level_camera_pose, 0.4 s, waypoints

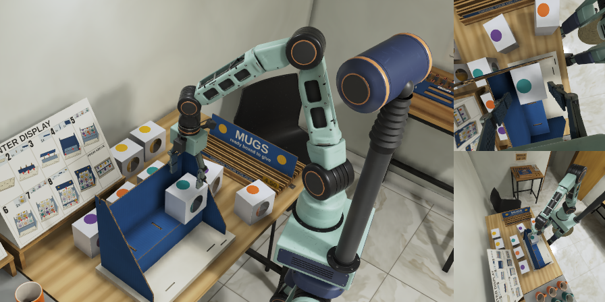R -25 1159 1257, 0 100 1, 81 1 -59, 91. Base. Camera 1388, 6 64 77, 100 -9 0
R494790564500600501581501441091 B500500500

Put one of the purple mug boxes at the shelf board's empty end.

R487780562500600501581500441091
